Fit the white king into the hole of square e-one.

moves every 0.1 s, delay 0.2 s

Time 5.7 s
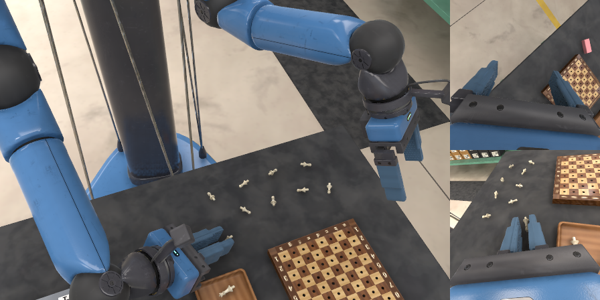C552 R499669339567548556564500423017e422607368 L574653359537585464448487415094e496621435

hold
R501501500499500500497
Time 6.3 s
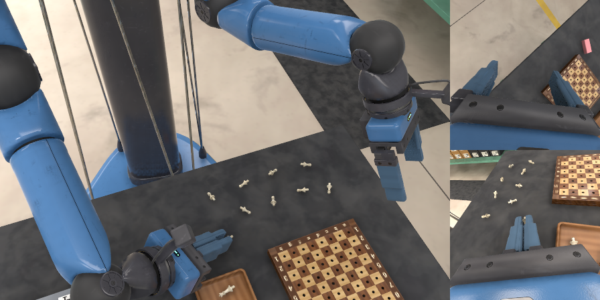C552 R500669339567548556564500423006e422607368 L574653359537585464448487415094e496621435

R499493501
R500486500
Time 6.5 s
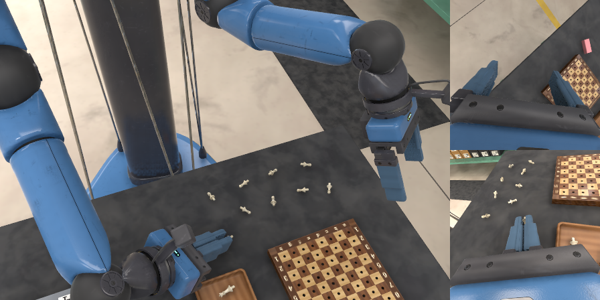C552 R500669339567548556564500423006e422607368 L574653359537585464448487415094e496621435

R500481500
R500483501
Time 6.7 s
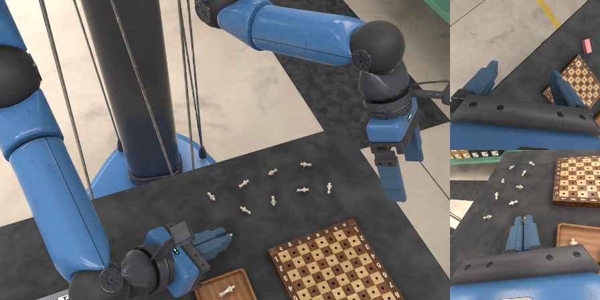C552 R499667339567548556564500423006e422608369 L574653359537585464448487415094e496621435

R500489500
R500494500
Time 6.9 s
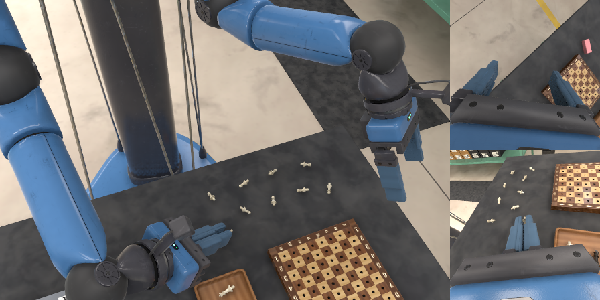C552 R499663339567549556564499423006e421609371 L574653359537585464448487415094e496621435

hold
hold
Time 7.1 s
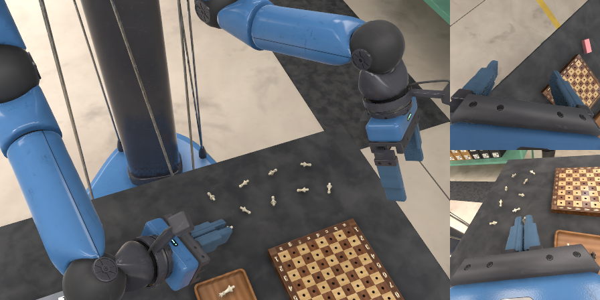C552 R499661339567548556564499423006e420610371 L574653359537585464448487415094e496621435

R501497501493497500500
R502494502485492499500
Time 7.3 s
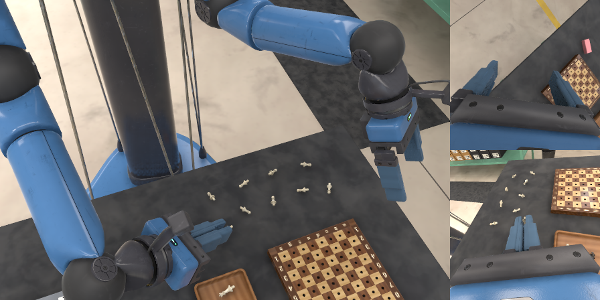C552 R499661339567548556564500423006e420610372 L574653359537585464448487415094e496621435

R505493503478488499500
R508492503474485499500
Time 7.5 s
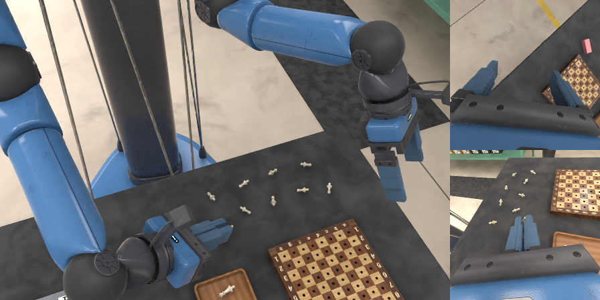C552 R500660339565552555567494426006e420610372 L574653359537585464448487415094e496621435

R512492503472483498500
R515493502471482498500
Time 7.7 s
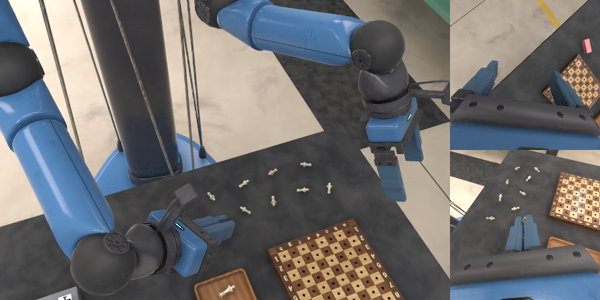C552 R501659340561561551574480436006e420611375 L574653359537585464448487415094e496621435

R519495501470481498500
R522496500470479498500
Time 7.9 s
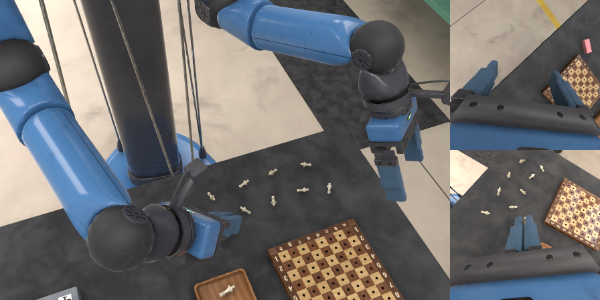C552 R504657340555571544581466452006e422612377 L574653359537585464448487415094e496621435

R523497499470478498500
R524498499470477498500
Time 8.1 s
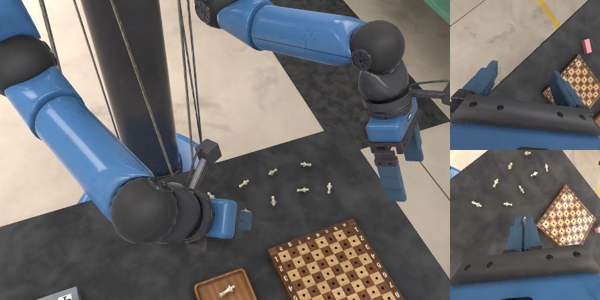C552 R508656341551579535586456474006e424612379 L574653359537585464448487415094e496621435

R525500499470477499500
R525502498470476499500
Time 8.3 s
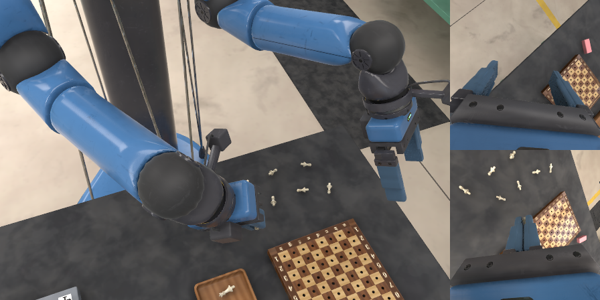C552 R515656340546586521587451507006e428611381 L574653359537585464448487415094e496621435

R523503497471476499500
R522505496471476500500
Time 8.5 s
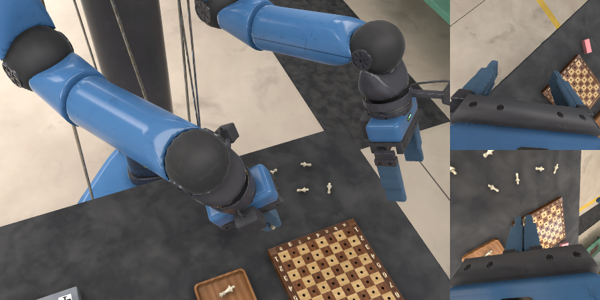C552 R519656340544589512585454527006e430611382 L574653359537585464448487415094e496621435

R520506496471476500500
R517507496472476501500
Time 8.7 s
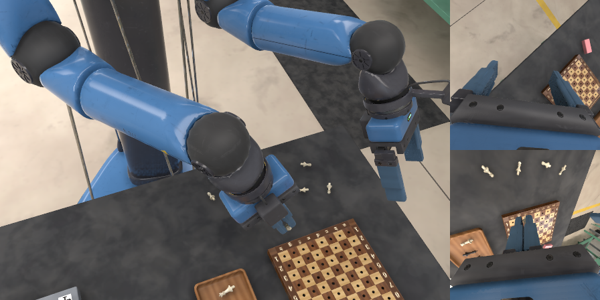C552 R524657339544590501577462552006e433610384 L574653359537585464448487415094e496621435

R513508497475479501500
R510508498479483501500
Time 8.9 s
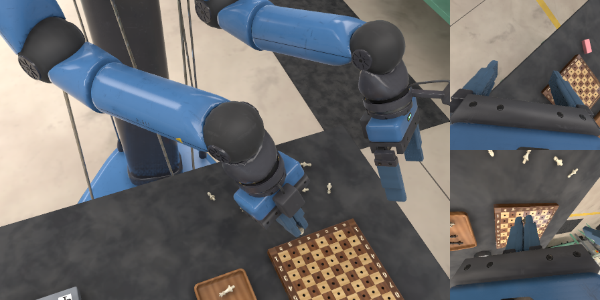C552 R529658338544589489565476572006e434610386 L574653359537585464448487415094e496621435

R507508498486488501500
R505507498492493500500
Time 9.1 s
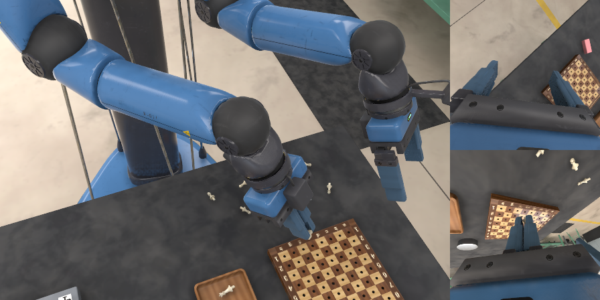C552 R532660338546587480553491584006e435610388 L574653359537585464448487415094e496621435

R503506499496497500500
R501506500
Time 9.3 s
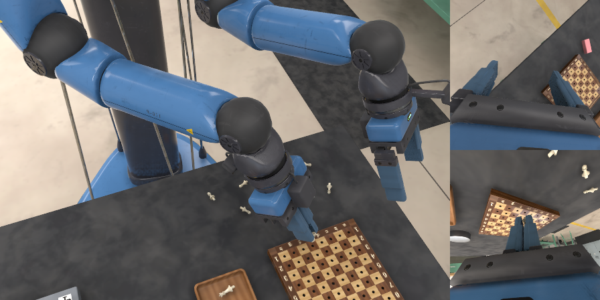C552 R533662337547585476546500589006e435611389 L574653359537585464448487415094e496621435

R501504500
hold
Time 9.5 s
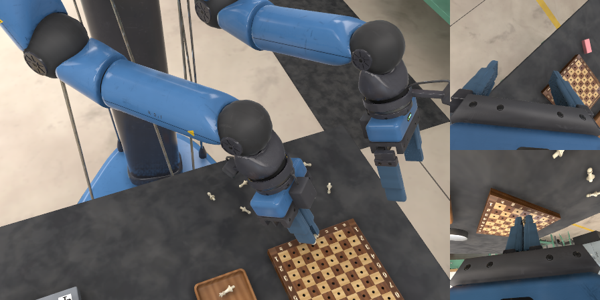C552 R534663337547584475545502590006e435611390 L574653359537585464448487415094e496621435

hold
R500500500
